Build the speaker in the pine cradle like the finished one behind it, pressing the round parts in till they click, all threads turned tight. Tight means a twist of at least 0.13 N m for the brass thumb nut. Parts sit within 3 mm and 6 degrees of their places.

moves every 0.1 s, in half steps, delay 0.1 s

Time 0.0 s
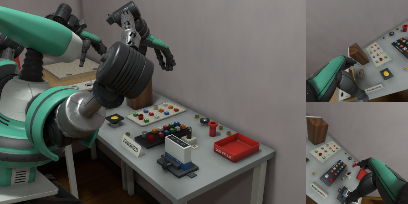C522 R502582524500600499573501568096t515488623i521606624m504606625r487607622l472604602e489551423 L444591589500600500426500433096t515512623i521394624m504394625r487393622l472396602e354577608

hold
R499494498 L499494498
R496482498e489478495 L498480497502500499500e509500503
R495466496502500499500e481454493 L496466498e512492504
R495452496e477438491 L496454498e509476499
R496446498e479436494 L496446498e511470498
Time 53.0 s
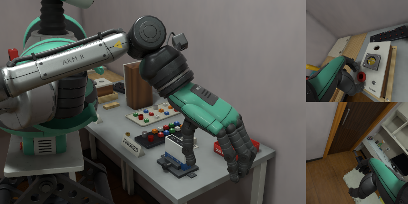C522 R526573369500600500591500459060t515509624i521584625m504584625r488585622l473587609e424543354 L404632643500600500489500401043t515483624i523425626m506425625r490459566l479461560e386616544

L500498500t500499500
L500504500
L499514503
L499520503
L500522500
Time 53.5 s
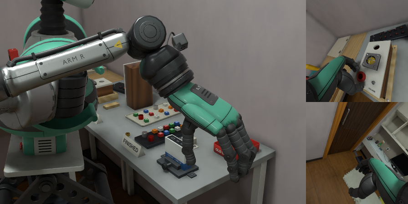C522 R526573369500600500591500459060t515509624i521584625m504584625r488585622l473587609e424543354 L404633643500600500489500401041t515481624i523425626m506425625r490459566l479461560e386616543

L500516500t500495500i500505500m500505500
L500506500
L500502500i500506500m500505500
Lt500495500i500506500m500502500
Lt500495500i500501500m500500499
Lt500495500m500499500
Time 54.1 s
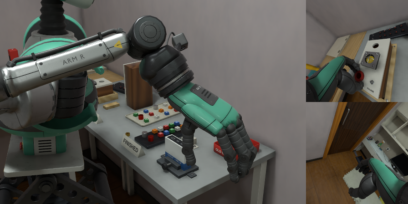C522 R526573369500600500591500459060t515509624i521584625m504584625r488585622l473587609e424543354 L404636643500600500489500401033t515478625i524430626m506429626r490459566l479461560e386617542

Lt500494500
Lt500494499
Lt500493500
Lt500496499i500503499m500502499
Lt501492498i500506499m500504499r500500499l500499499
L500500500t501488496i499508498m500506498r500500497l501500497
L500496500t501487496
L500494500t501488497i499508498r500500497l501499497
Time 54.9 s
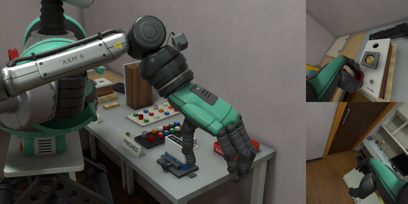C522 R526573369500600500591500459060t515509624i521584625m504584625r488585622l473587609e424543354 L404636643500600500489500401028t515473624i524430626m506430625r490459564l479461558e386617542

L500492500t501492498i500506499m500503499r500500497l501499497
hold
Lt501493499i499505499m500501500r500500497l500500498
Lm500501500l500500498
Lt499500500i499500500r499499498
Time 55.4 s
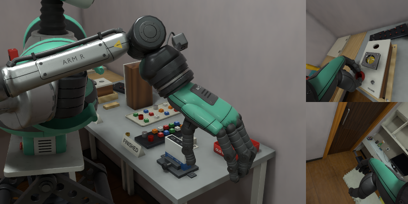C522 R526573369500600500591500459060t515509624i521584625m504584625r488585622l473587609e424543354 L404635643500600500489500401018t516466623i523435625m506431625r491459560l479460554e386617543

Lt500501500i500499500m500501500
Lt500507501i501495501m500498501r500500502l500500502
Lt499513502i501492501m500495501r500501504l500501503
Lt499514502i501491501m500494501
L500494500t500512501m500496500
L500478500t500505500r500500502l500500502
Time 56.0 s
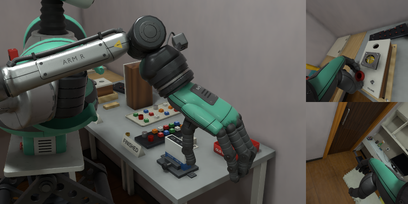C522 R526573369500600500591500459060t515509624i521584625m504584625r488585622l473587609e424543354 L404635643500600500489500401037t515478625i524427626m506426626r490460562l479461556e386617543

L500468500r500500502
L500470500r500500502
L500478500r500500502l500500502
Lr500500502
hold
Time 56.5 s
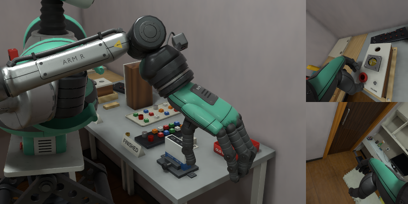C522 R526573369500600500591500459060t515509624i521584625m504584625r488585622l473587609e424543354 L404628643500600500489500401041t515482625i524425626m506425625r490460565l478461559e385615545

hold
Le517512503
L498498501e549530508
L498498501e575538515
L498498501500498500500e584536518
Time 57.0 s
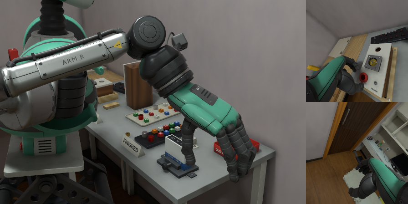C522 R526573369500600500591500459060t515509624i521584625m504584625r488585622l473587609e424543354 L404628643500600500489500401041t515482625i524425626m506425625r490460566l478461559e390618546

L497498499e587530519
L496498501e587522522
L496498501501500502500e588514523
Le588506523
L497500499e587500526
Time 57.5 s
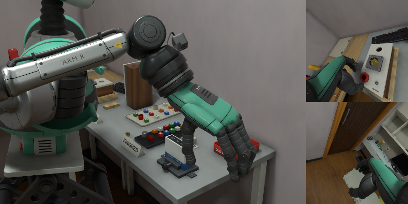C522 R526573369500600500591500459060t515509624i521584625m504584625r488585622l473587609e424543354 L404628643500600500489500401041t515482625i524425626m506425625r490460566l478461559e413625552

L497500499498498501500e584492528
L497500499e582486529
L497498499e580478530
L496498501e578472530
L496498501501498502500e576464531
